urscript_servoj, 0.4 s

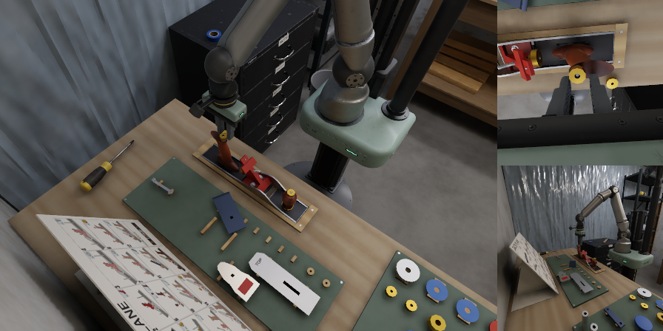R joints 55 15 34 120 -11 48 -14, 413 -170 954, 0 0 -100, 0 -100 0, 24. Torso joints 482. Base. Camera 846 237 1639, -46 -34 -82, -62 78 3
servoj([0.9552, 0.2635, 0.5945, 2.0959, -0.1956, 0.8375, -0.2469])
rq_move(199)
set_torso([0.482])
set_base([0.000, 0.000, 0.0000])

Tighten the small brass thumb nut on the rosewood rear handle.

servoj([0.9089, 0.2968, 0.5876, 2.0517, -0.2179, 0.8504, -0.1982])
rq_move(201)
set_base([0.000, 0.000, -0.0004])
